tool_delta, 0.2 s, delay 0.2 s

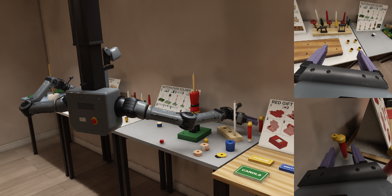R 673 654 1834, 93 27 -24, -25 0 -97, 50. L -561 486 2333, 81 48 33, 37 0 -93, 94. Base. Camera 1532, -2 23 97, 100 7 0

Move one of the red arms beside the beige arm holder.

R489499531500500500500 L500500500 B500500500
